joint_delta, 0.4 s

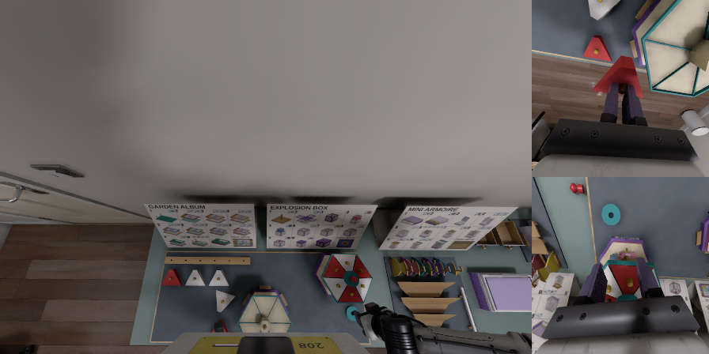R joints -2 74 -91 130 -4 -55 78, 22 -336 214, 0 0 -100, -25 97 0, 48. L joints -20 38 -90 124 -20 -86 -89, -86 120 208, 0 0 -100, -1 -100 0, 10. Torso joints 701. Base. Head 0 69. Camera 216 0 994, 36 0 -93, 0 -100 0

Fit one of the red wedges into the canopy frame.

R500499500500500499500500 L489337492442488398469490 B500500500
